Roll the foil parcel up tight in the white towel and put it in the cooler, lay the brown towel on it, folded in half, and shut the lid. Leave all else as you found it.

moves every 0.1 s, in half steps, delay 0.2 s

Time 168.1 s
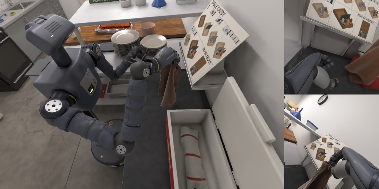C552 R525602379546577544555436554002t513542622i521559626m504558625r487551621l472554610e469639295 L513663430522553418403500474044t515483624i521424625m504424625r488423622l472421609e421695461

hold
hold
hold
hold
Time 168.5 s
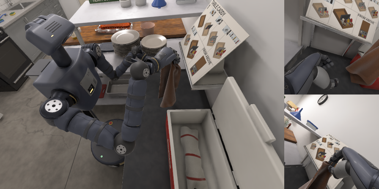C552 R525602379546577544555436554002t513542622i521559626m504558625r487551621l472554610e469639295 L513663430522553418403500474044t515483624i521424625m504424625r488423622l472421609e421695461

hold
hold
hold
hold
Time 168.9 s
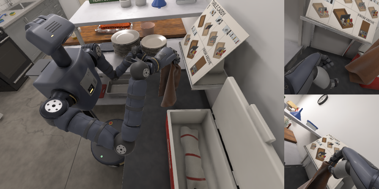C552 R525602379546577544555436554002t513542622i521559626m504558625r487551621l472554610e469639295 L513663430522553418403500474044t515483624i521424625m504424625r488423622l472421609e421695461

hold
hold
hold
hold
